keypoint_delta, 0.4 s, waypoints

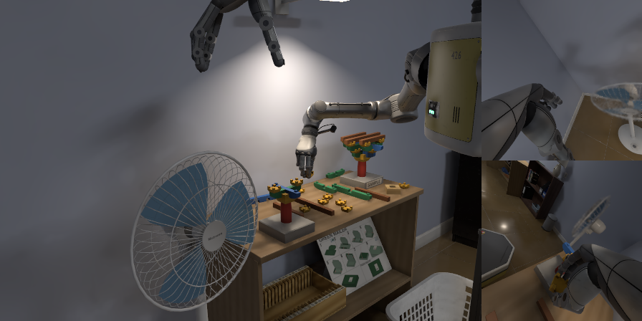R 245 435 1406, 0 100 -1, -48 -1 -88, 29, tips 15 28 134, 26 73 135, 7 73 135, -11 47 60. L 0 -2 625, 0 100 0, 100 0 -2, 104, tips 9 10 133, 25 -112 135, 6 -113 135, -11 -113 131. Base. Camera 629, -1 26 97, 100 5 0

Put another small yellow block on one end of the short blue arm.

R426461467498500482498500518t502521494i498490498m499490497r500499500 L500500500500500500500500500
